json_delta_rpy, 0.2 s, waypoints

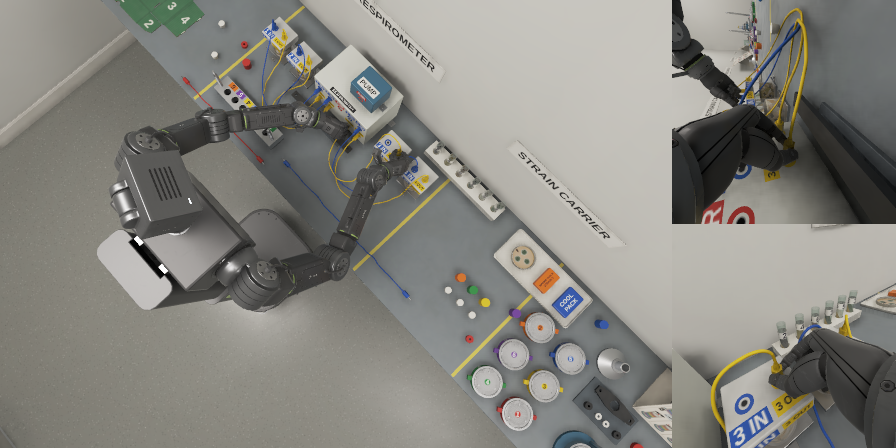R 672 -164 127, 56 49 -67, 63 -77 -4, 1, tips 17 31 104, 13 50 105, 6 38 53, -8 36 47, -18 35 43. L 616 50 53, 71 -7 -70, 5 100 -5, 0, tips 16 -32 104, 13 -52 105, 5 -37 52, -8 -36 47, -19 -35 43. Base. Camera 217 -331 1428, 9 10 -99, 73 -68 0

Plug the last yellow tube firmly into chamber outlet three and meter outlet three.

{"right": {"position": {"x": 1.6, "y": 0.7, "z": -1.0}, "rotation": {"roll": 0.0, "pitch": 0.7, "yaw": 0.5}, "grip": 0.00, "thumb": {"thumb_x": -0.6, "thumb_y": 23.7, "thumb_z": -11.4}, "index": {"index_x": 4.5, "index_y": -23.5, "index_z": -11.5}, "middle": {"middle_x": 0.0, "middle_y": 0.2, "middle_z": 0.6}, "ring": {"ring_x": -0.1, "ring_y": 0.1, "ring_z": -0.3}, "little": {"little_x": 0.8, "little_y": 0.3, "little_z": 0.8}}, "left": {"position": {"x": -0.1, "y": 0.8, "z": -0.8}, "rotation": {"roll": -0.6, "pitch": -0.4, "yaw": 0.3}, "thumb": {"thumb_x": -2.6, "thumb_y": -15.0, "thumb_z": -6.0}, "index": {"index_x": 2.5, "index_y": 15.0, "index_z": -6.0}, "middle": {"middle_x": 0.0, "middle_y": 0.0, "middle_z": -0.1}, "ring": {"ring_x": -0.1, "ring_y": -0.1, "ring_z": -0.1}, "little": {"little_x": 0.2, "little_y": 0.0, "little_z": -0.1}}, "base": {"forward": 0.2, "left": 0.0, "turn_left": 0.0}}
